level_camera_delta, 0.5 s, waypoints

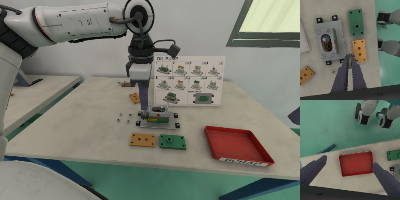R 370 156 112, -1 100 0, -92 -1 40, 128. L -21 252 287, 1 100 1, -7 1 -100, 11. Base. Head 24 38. Camera 429, 0 62 78, 100 0 0

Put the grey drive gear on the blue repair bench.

R500500500500500499500 L474565458499501501489 B500500500 E500500
